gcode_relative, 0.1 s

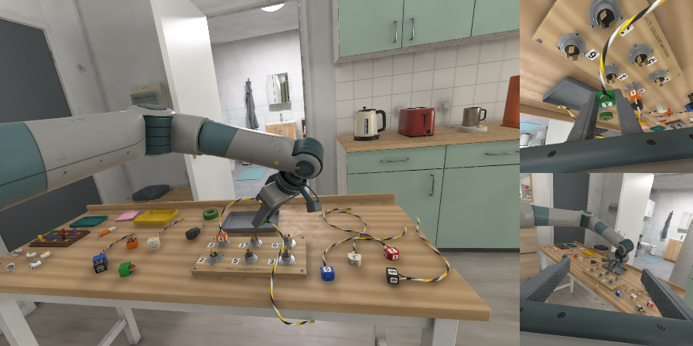R 518 -112 1164, 5 100 -7, 100 -5 0, 128. L 614 481 915, -12 64 -76, -98 -18 1, 29. Camera 302 -32 1233, 52 81 -28, 82 -56 -12

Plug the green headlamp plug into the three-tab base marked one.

T2 G91 G1 X-2.4 Y3.2 Z-1.8 A0.0 B0.0 C6.1 S0.0
